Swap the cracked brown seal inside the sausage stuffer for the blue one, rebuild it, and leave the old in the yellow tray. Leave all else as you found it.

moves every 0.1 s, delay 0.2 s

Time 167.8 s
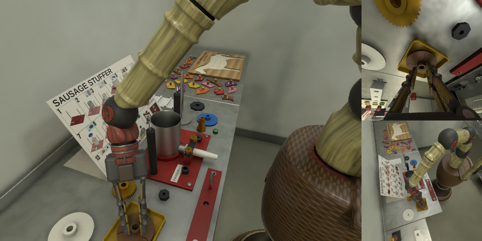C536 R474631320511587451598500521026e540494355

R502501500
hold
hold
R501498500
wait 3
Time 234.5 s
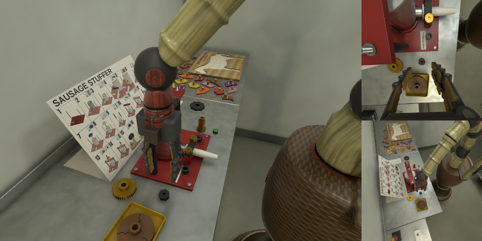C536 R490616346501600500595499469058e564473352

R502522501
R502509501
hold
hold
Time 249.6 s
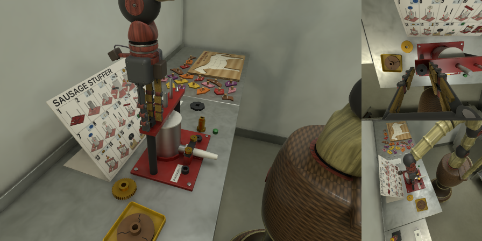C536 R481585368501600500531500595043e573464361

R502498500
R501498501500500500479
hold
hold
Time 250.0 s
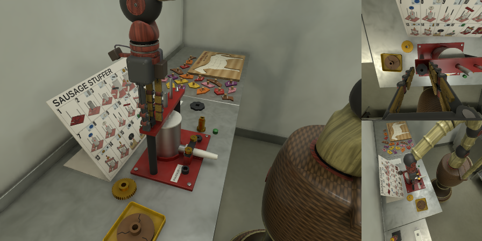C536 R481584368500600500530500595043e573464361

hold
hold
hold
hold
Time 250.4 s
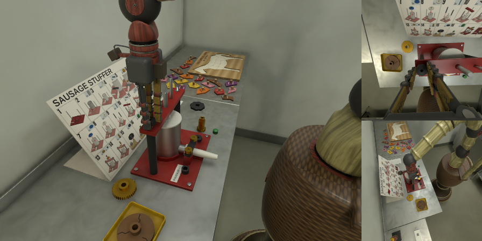C536 R481585368500600500530500595031e573464361

R502498500
R502498500500501500500
R502498500500514500500
R502498500500534500500
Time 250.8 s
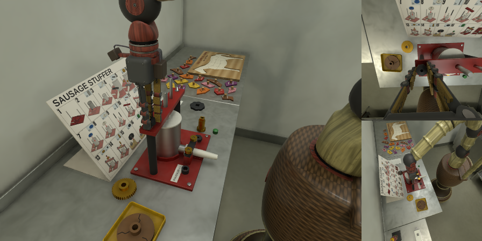C536 R481585368500600500531500595030e573464361

R502498500500550500500
R502498500500555500500
R503498501501556500500
R503498501501555500500
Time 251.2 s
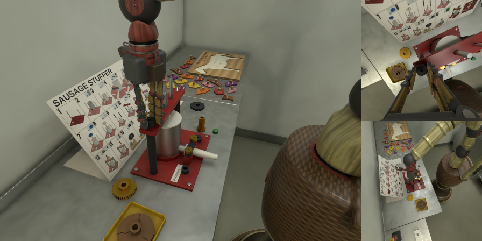C536 R481585368500600500579500562030e573464361

R503498501500555499500
R504498501500556499500
R504498501501556499500
R504498501500555499500
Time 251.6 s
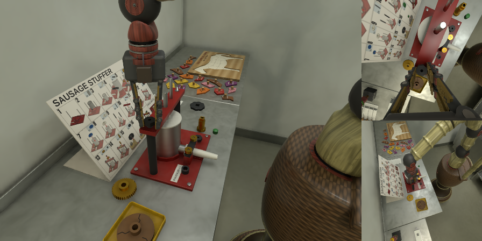C536 R481585368500600499600500499030e573464361

R505498501500555499500
R505498501500556499500
R505498501500556499500
R506498501500556499500
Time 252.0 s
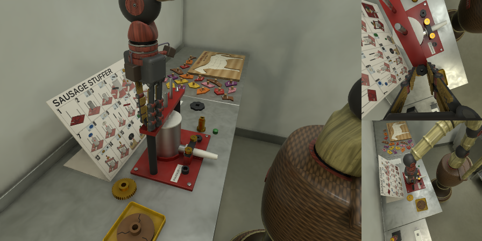C536 R480585368499600500570500429030e574464361

R506498500500555499500
R506499500500555498500
R506499500500555498500
R506499499500556499500
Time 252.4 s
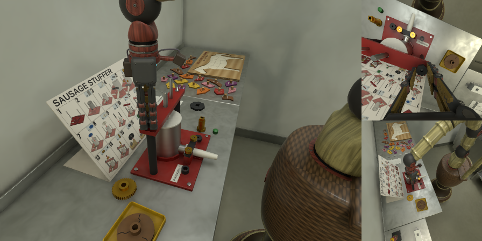C536 R480585368499600500500500400030e574464361

R506499499500556499500
R506499499499556499500
R505499498499555499500
R505499498499555499500
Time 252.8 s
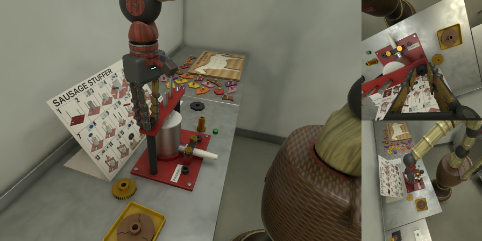C536 R480585368499600500423499436030e574464361

R505499498499555499500
R504499498499556499500
R504499498499556499500
R504499498499556499500
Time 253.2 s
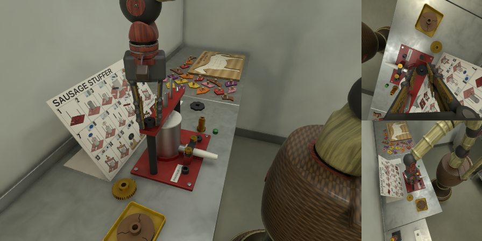C536 R481585369499600501400499499030e574464360

R503499498499555499500
R503499498499555499500
R503499498499555500500
R502499498500555500500
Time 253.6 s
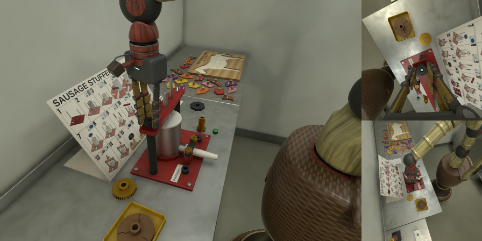C536 R481585368500600501435499576030e573464360

R502499499499542499500
R502499499499521500500
R502499499500506500500
hold
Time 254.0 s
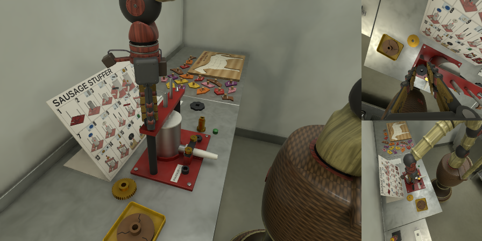C536 R481585368500600500486500599030e573464360

hold
R502498500500500500500
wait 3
R502498500500500500500
hold
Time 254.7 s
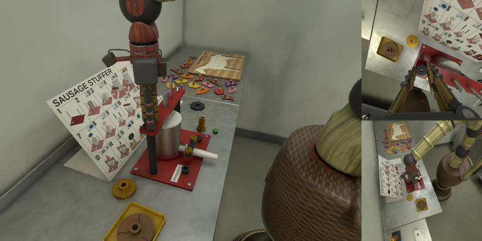C536 R481585368500600501488499599030e573464360

hold
hold
R502498500500500500513
hold
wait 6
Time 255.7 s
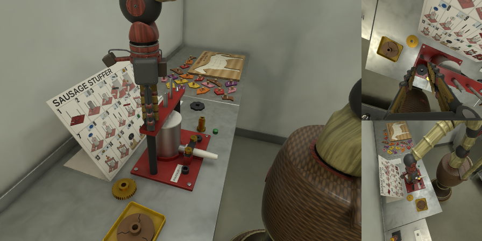C536 R481585368500600501488499599042e573464360

R501498501500499500500
R501498500499484500500
R502499500499464500500
R502499500499449500500
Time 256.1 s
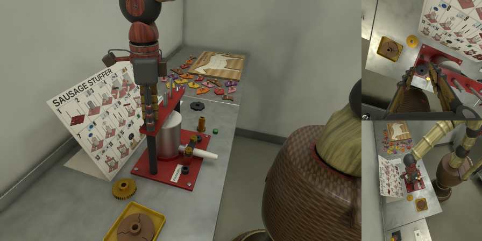C536 R481585368500600501487499599043e573464360

R502499500500442500500
R501498500500438500500
R502498500499436500500
R502498500499436500500
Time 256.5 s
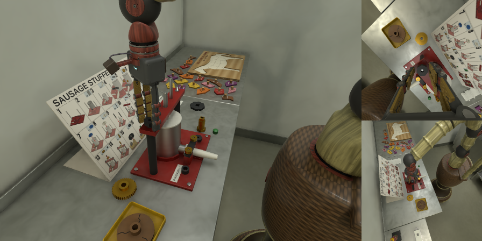C536 R481585368500600500424500565043e573464361

R502498501499436501500
R501498500499436501500
R501498500500436500500
R501498500500436500500
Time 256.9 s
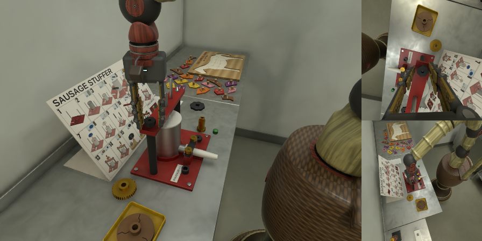C536 R481585368500600500402500481043e573464361

R501498501500436500500
R502498501499436500500
R502498501499436500500
R502499500500437500500
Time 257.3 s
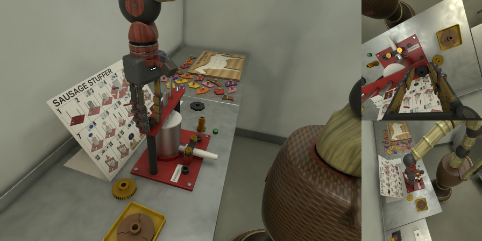C536 R481585368500600500444500417043e573464361

R501499500500437501500
R501499500499436501500
R501498501499436500500
R502498501500436500500
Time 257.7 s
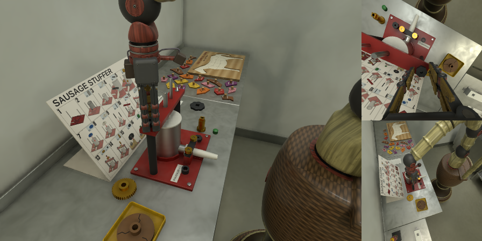C536 R481585368500600500529500404043e573464361

R502498500500436501500
R502498500500436501500
R502498500500436500500
R501498500500436500500
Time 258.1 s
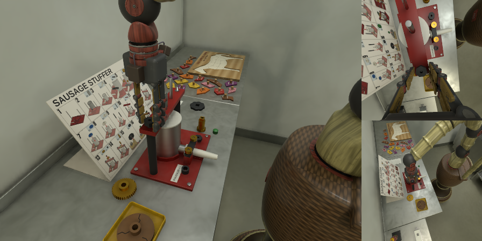C536 R481585368500600500597500474043e573464361

R501498500499436500500
R501498501499436500500
R502498501499436500500
R502498500500445501500
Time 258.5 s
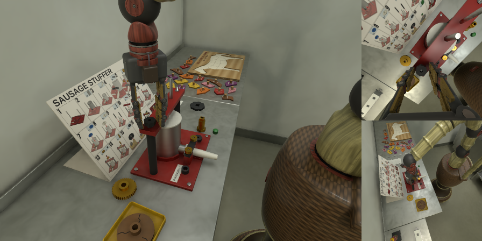C536 R481585368500600500580500559043e572464361

R502498500500468501500
hold
hold
hold
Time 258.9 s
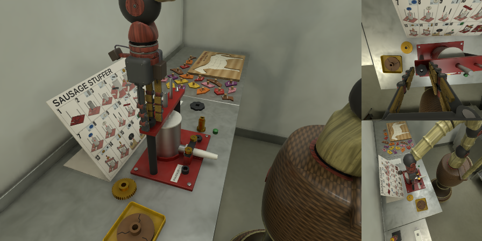C536 R481585368500600500532500595043e573464361

R501499500500500500479
hold
hold
hold
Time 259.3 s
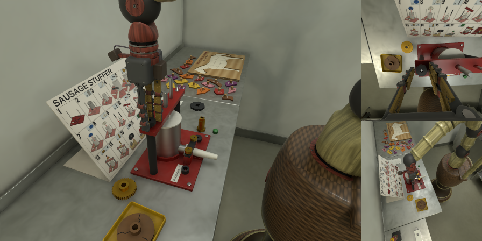C536 R481585368500600500531500595043e573464361

hold
hold
R502498501
hold
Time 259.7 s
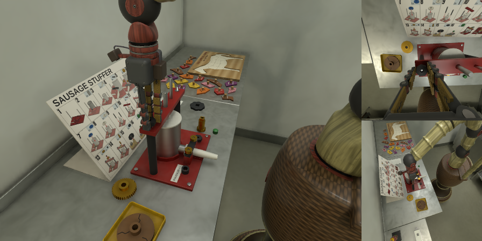C536 R481585368500600500531500595032e573464361

hold
hold
R502498501500509500500
R502498501500530500500
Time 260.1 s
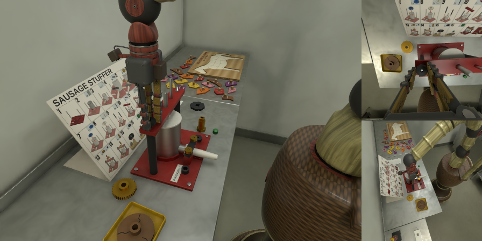C536 R481585368500600500531500595031e573464361

R502498501500550500500
R502498501500559500500
R502498501500560500500
R502498501500560500500
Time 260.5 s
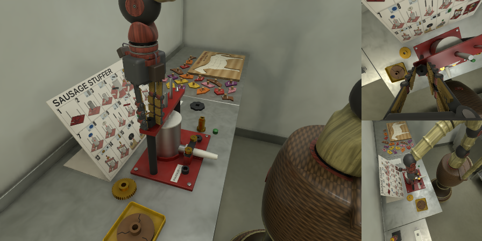C536 R481585368500600500578500563031e573464361

R503498501500560500500
R503498501501560500500
R503498501501560500500
R503498501500560500500
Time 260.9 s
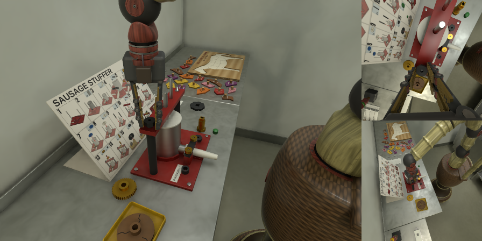C536 R480585368499600499600501496031e573464361

R504498501500560500500
R504498501500560499500
R504498500500560499500
R504498500500560499500
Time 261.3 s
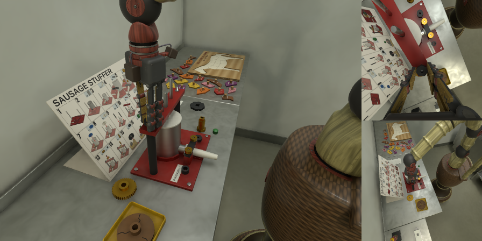C536 R480585368499600500564501423031e573464361

R504498500500561499500
R504498500500561499500
R504498500500560500500
R504498500500560500500
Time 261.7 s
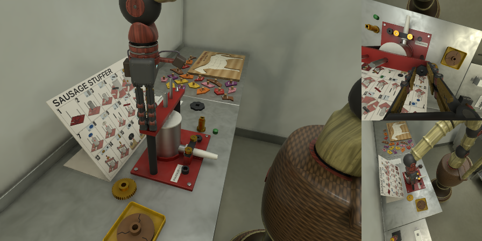C536 R480585368499600500476500403031e573464361

R503498499500560499500
R503498499500560499500
R503498499500560500500
R503498499500560500500
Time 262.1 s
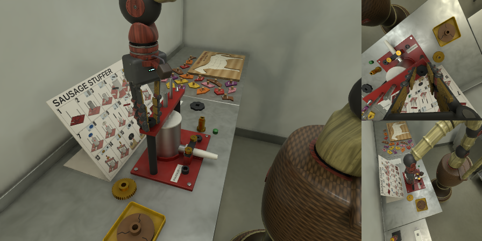C536 R481585368500600501412500453031e573464361

R503498499500560500500
R502498500500560500500
R502498500500560500500
R502498500500560500500
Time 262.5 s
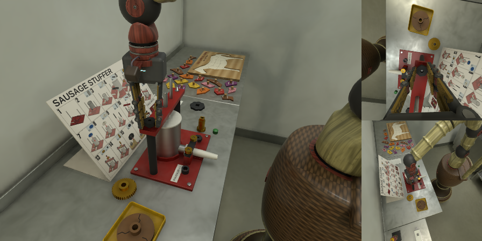C536 R481585368500600500406500533031e573464361

R502498500500560500500
R502498500500560500500
R502498500500551500500
R502498500500530500500
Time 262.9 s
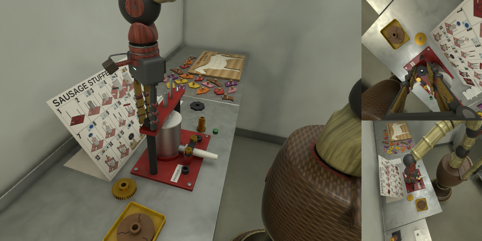C536 R481585368500600500462500592031e573464361

hold
hold
hold
R502498501500500500512
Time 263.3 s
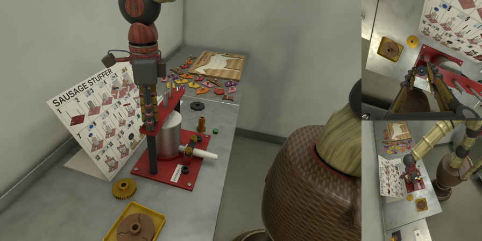C536 R481585368500600500488500599031e573464361

hold
hold
hold
hold
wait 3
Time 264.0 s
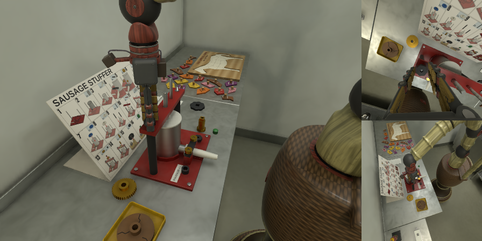C536 R481585368500600500488500599043e572464361

R502498500500490500500
R502498500500467500500
R502498500500447500500
R501498500500438500500
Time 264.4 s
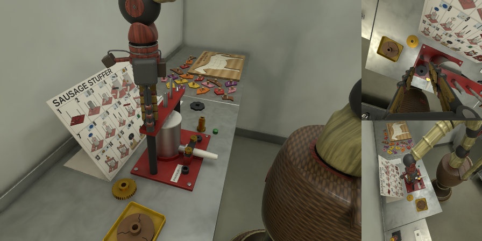C536 R481585368500600500483500599043e572464361

R501498500500436500500
R502498501499436500500
R502498501499436500500
R502498501500436500500
